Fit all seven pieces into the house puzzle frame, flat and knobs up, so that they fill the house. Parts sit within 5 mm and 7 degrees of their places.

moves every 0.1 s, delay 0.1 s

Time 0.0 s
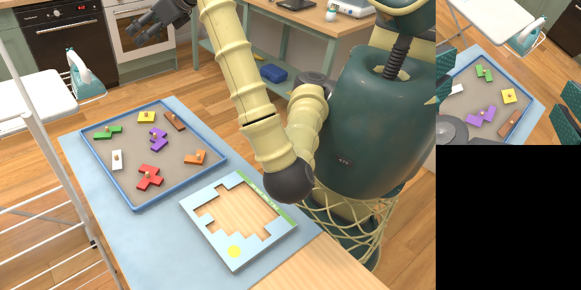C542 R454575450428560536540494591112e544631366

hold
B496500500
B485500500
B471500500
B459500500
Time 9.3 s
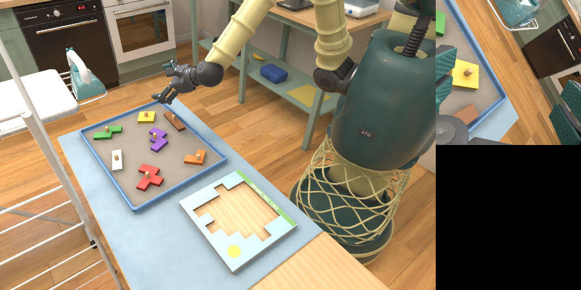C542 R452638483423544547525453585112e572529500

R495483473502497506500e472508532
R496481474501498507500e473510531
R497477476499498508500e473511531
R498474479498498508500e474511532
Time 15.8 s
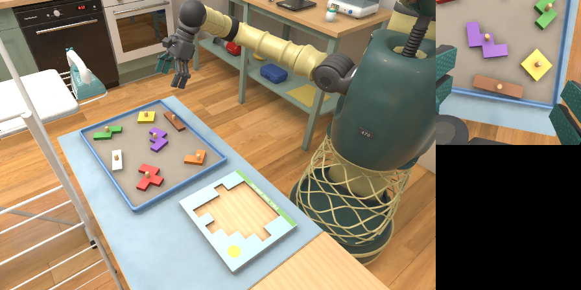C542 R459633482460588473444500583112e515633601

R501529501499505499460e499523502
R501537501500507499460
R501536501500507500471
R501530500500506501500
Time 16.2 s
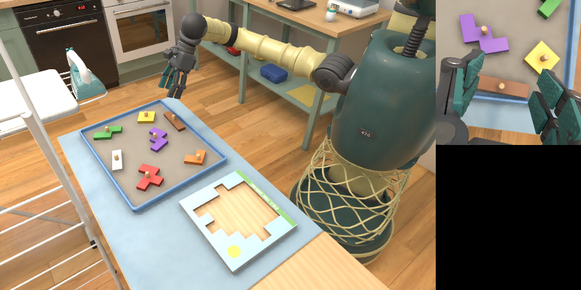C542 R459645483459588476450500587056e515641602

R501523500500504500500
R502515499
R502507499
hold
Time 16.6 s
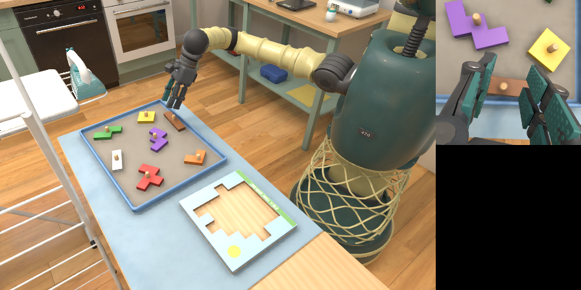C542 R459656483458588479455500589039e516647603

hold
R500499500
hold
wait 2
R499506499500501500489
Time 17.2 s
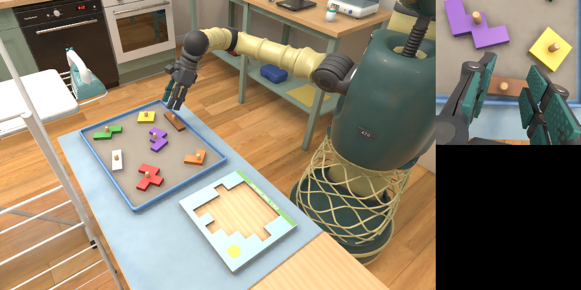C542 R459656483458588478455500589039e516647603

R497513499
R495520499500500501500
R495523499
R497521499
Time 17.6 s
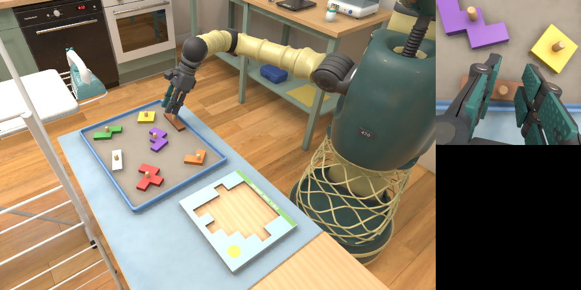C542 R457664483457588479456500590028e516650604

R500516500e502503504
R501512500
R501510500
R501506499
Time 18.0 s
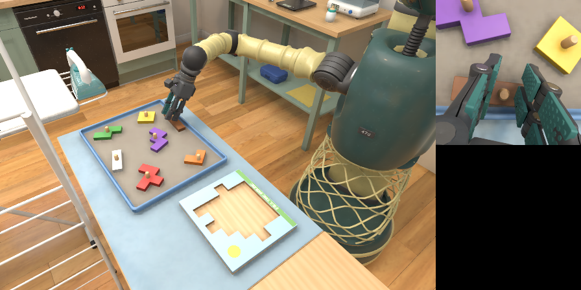C542 R457670483457588479456500590028e517651605

hold
hold
R501499500500500500490
R500499500500500500472
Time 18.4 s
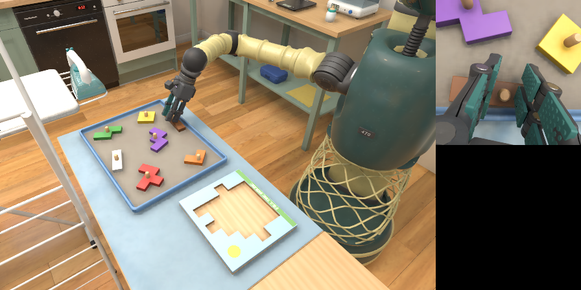C542 R457671482457588479456500590027e517651605

hold
hold
hold
hold
R501490500
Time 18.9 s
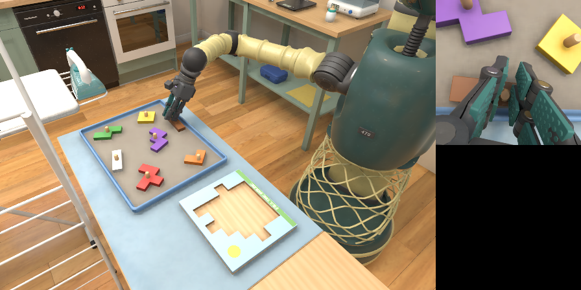C542 R457671483457588479456500590013e517651605

R503479498
R510470488
R518468476
R526473467
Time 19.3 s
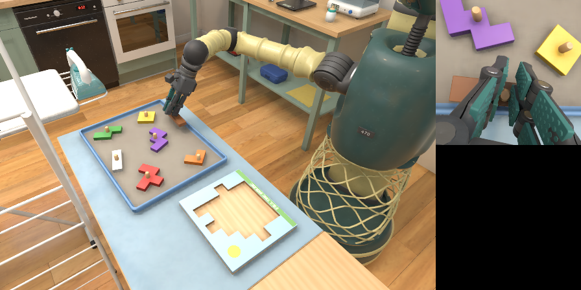C542 R459661479457588478456500590013e516647603

R531482461e488462476
R532489458
R532494458500499500500
R532495460
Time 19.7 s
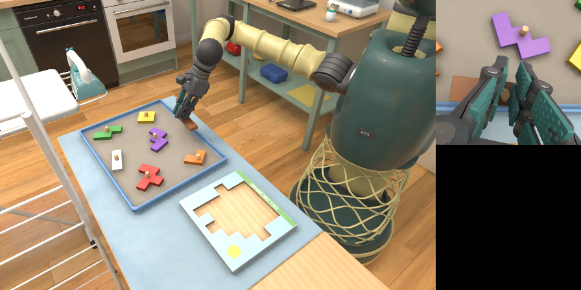C542 R474654459456588479456499590013e509624590

R531498461
R529501460499499499500
R531500459
R533499459
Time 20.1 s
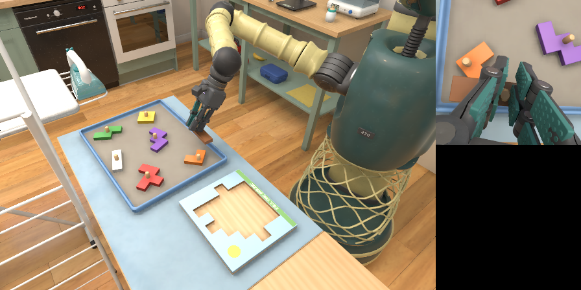C542 R485654444457588479455499589013e507611578

R532499459
R531500459e497472456
R531500459499499500500
R531500459
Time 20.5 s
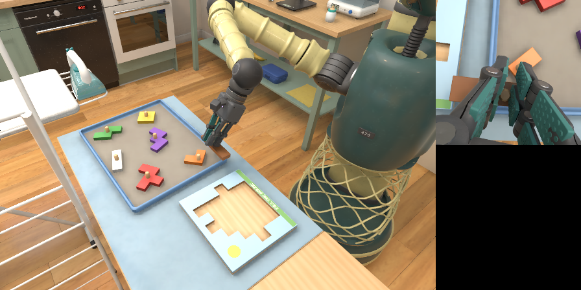C542 R499654425457588479455499589013e505596559

R531500459
R532501459500499500500
R531503460
R531505459e506487450
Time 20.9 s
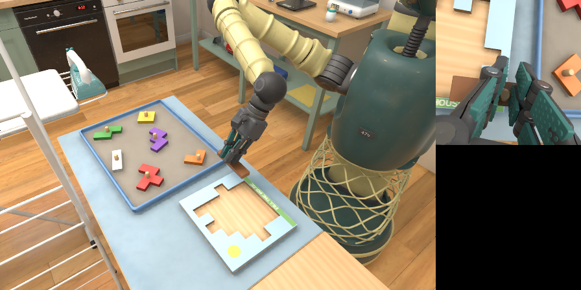C542 R513655407456587479454499589013e506584536

R530508461
R525515466
R520519474
R511519486499499500500
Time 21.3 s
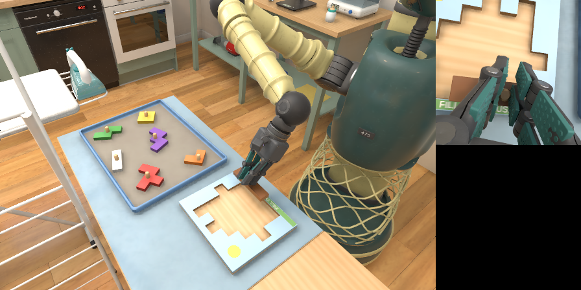C542 R525660391456587479454499589013e509579514

R503516496
R500508501
R500502501
hold
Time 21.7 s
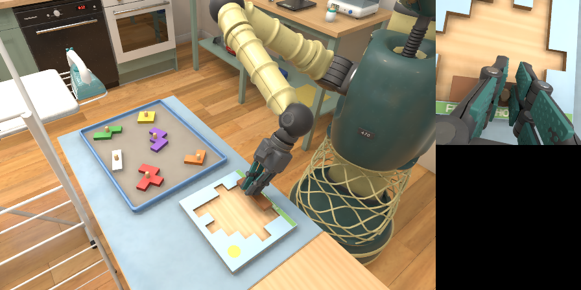C542 R527665389457587478454500589013e509580508

hold
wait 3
R500500501500500499500
R501501502
R501503501
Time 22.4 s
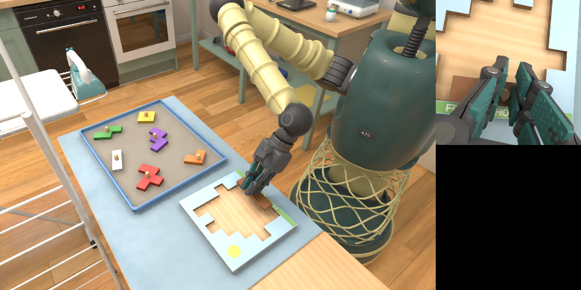C542 R527665389457588478454500589013e509580509

R501504500
R501505500
R500505500
R500505500
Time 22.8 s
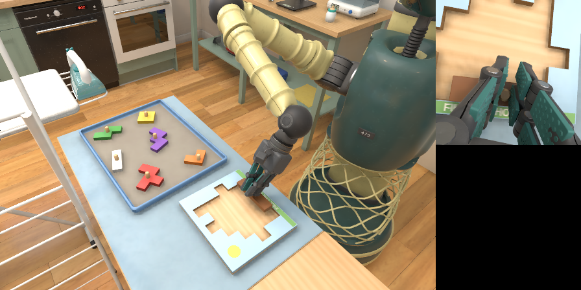C542 R527667389457588478453500589013e509581509

R501504500
R501503501
R500502501
R500502502
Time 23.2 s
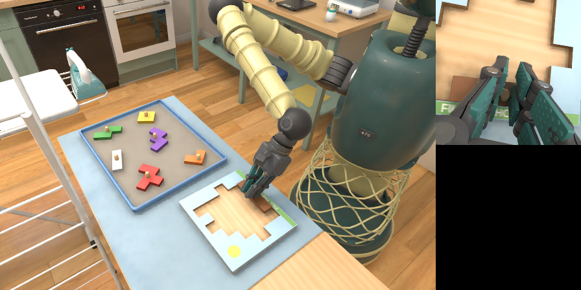C542 R527669389457588478453500588013e508582508

R501502502
R501502501
R500502500
hold
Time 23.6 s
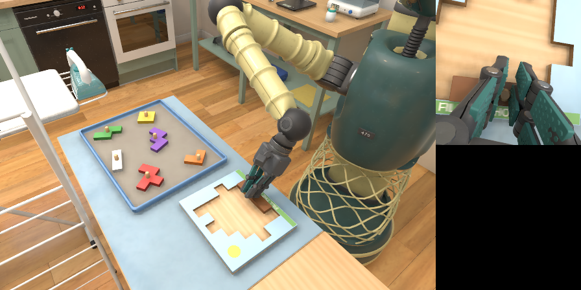C542 R527670390457588478453500589013e508582508

hold
R501500500500500500513
hold
hold
hold
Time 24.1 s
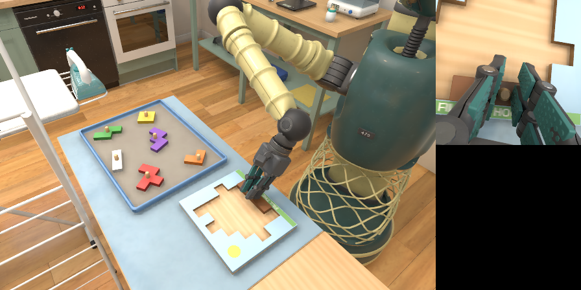C542 R527670390457588478453500589026e508582508

hold
hold
R499489500
R496478503500501500513
R483474513500502500500
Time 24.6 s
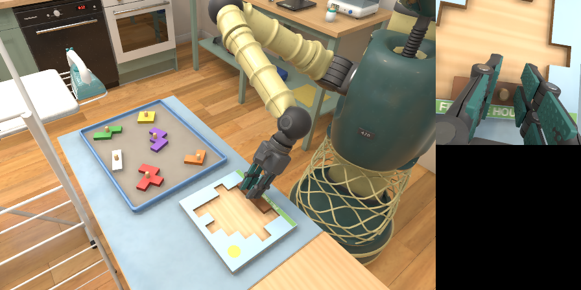C542 R527667390457588478454500589026e508581509

R469477523500503500500e494504537
R460483530500504500500e491510543
R458490532500505501500
R458494532500505501500
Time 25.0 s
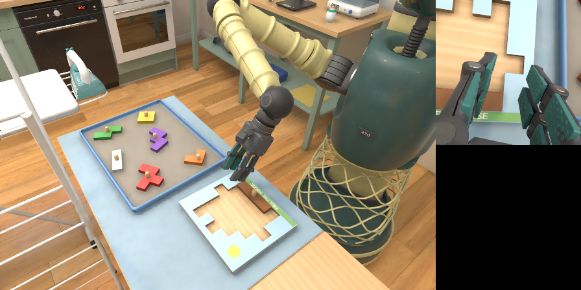C542 R513659401457588480458500591039e506582524

R458496532500505501500
R457498533500505501500
R458499532500505501500
R458499532500505501500e497519534
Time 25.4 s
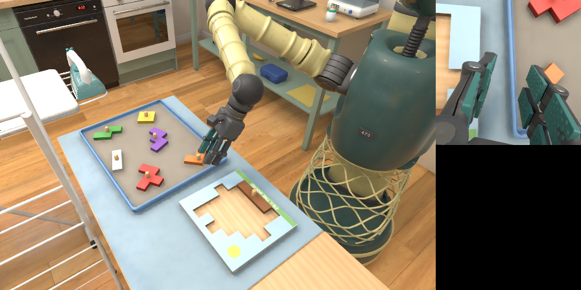C542 R492657418454587483466501594039e504591546

R457499532501505501500e497521533
R457500533501505501500
R457500532500505501500
R458500532500505501500
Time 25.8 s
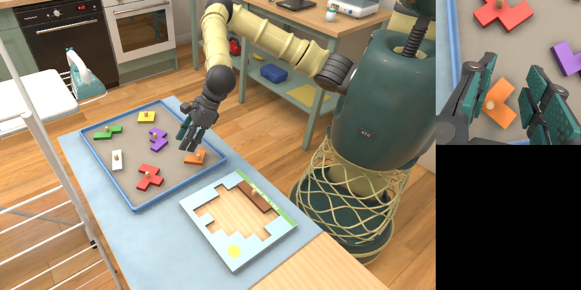C542 R472657433453587486472500596039e504600561

R458500532500506501500
R458501532500506502500
R458502532501505502500
R461504530500504501500
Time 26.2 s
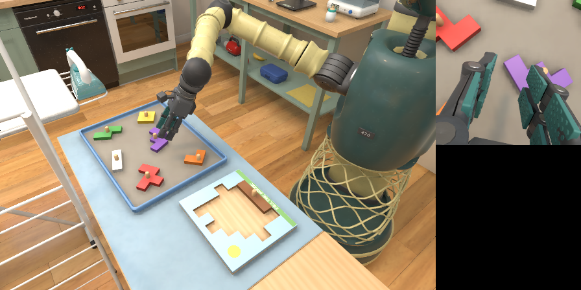C542 R456658446451587490480500598039e504606569

R466507526500503501500
R477509517500502501500
R489509508
R497506502
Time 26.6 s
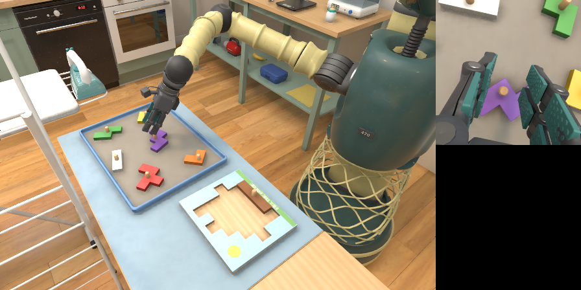C542 R443662456450586491483501599039e505613576

hold
hold
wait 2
R501505499501501500489
R501511499
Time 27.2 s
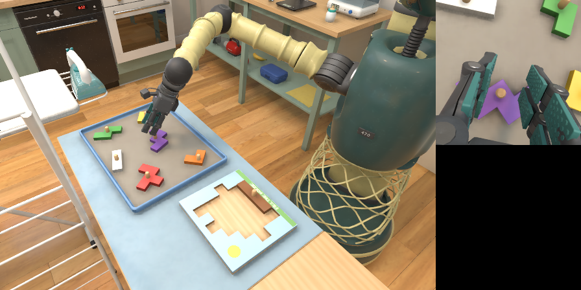C542 R443663456450586492484500599039e505613576

R501513499500500501500
R501512500
R501510500
R501508499
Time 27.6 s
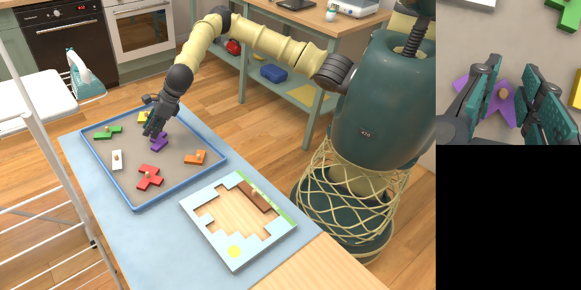C542 R443668456449586492484500599028e504615576

R501505499
R500501500
hold
R501499500500500500472
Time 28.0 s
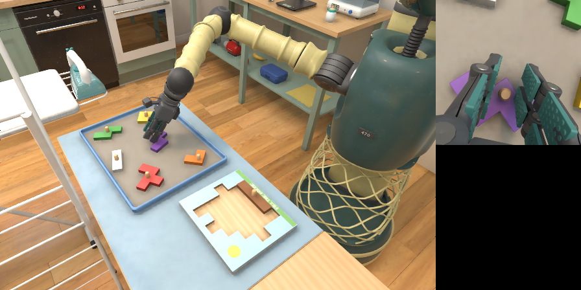C542 R443671456449586492484500599028e504615576

hold
hold
hold
hold
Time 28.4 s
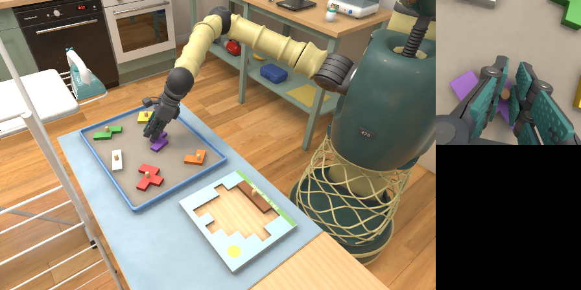C542 R443671456449586492484500599013e504615576

hold
R500489499
R502478497500499500500
R511469487500497500500e500490493
R521467476500493500500
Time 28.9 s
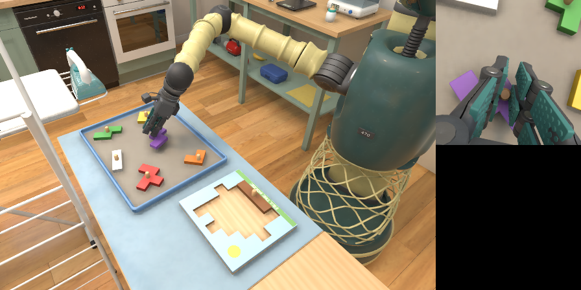C542 R443665455450586491483500598013e505614576

R528474466501489500500
R533483461500486500500
R535490458500484500500
R535494458500484500500
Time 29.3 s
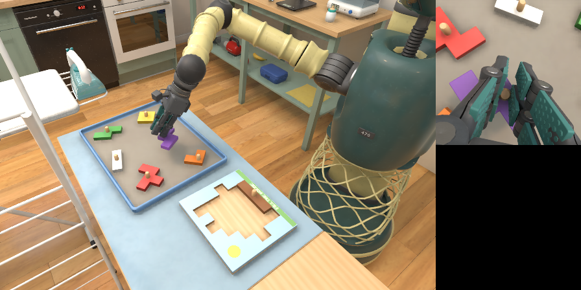C542 R456655439452586483466499594013e504606569

R535497458499484499500
R535498458499484499500
R535499458499484500500
R536500457500484500500
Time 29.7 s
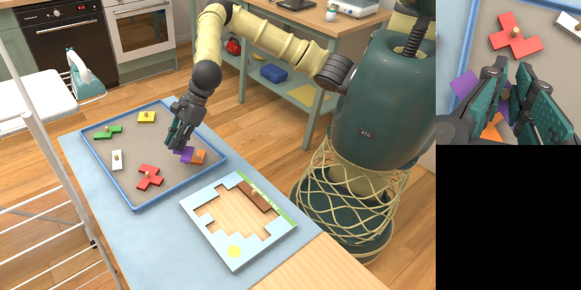C542 R471653420457586472444499583013e503599558

R536500458500484500500e497493471
R535500458499484499500
R534500458499483499500
R535499458499483500500
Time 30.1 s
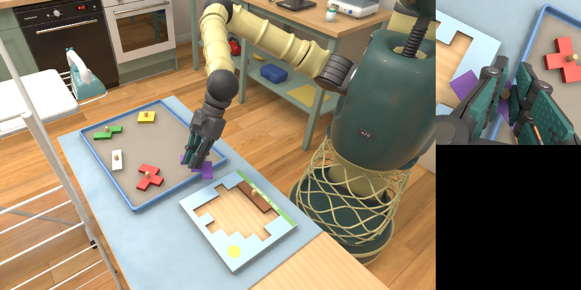C542 R486653401465586463426499567013e502594544

R536500458499484500500
R536501458499484500500
R535502458500484500500
R535503458500484499500
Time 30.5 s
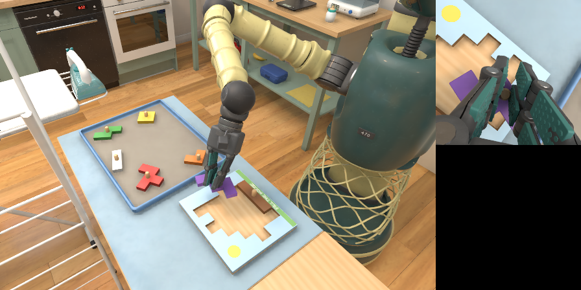C542 R502654382475586455412499547013e502590529

R535506459499484499500
R534509460499485500500e499507463
R529515465499489500500e500508465
R523520472499493500500
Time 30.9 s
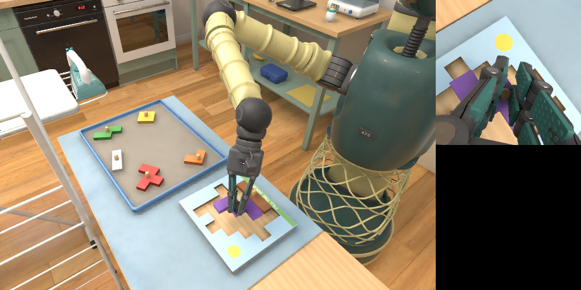C542 R518658363487586451403499525013e503591508

R513520484499496500500
R504517495
R500510500
hold
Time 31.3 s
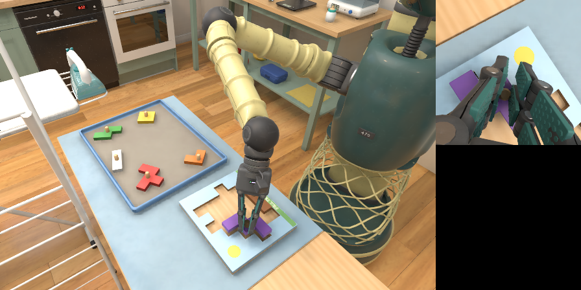C542 R521665358488586450402499521013e503593503

hold
hold
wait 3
R500501501
R499502501501500499500
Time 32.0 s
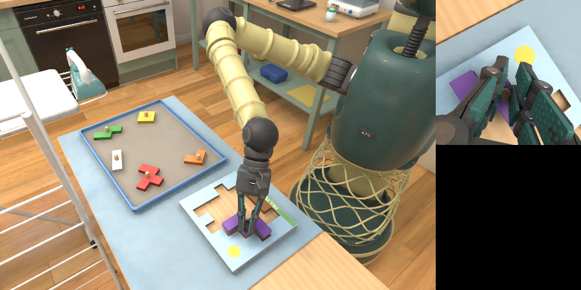C542 R521665358488586450402499522013e503593503

R500503500
R500504500
R501505500
R500505500
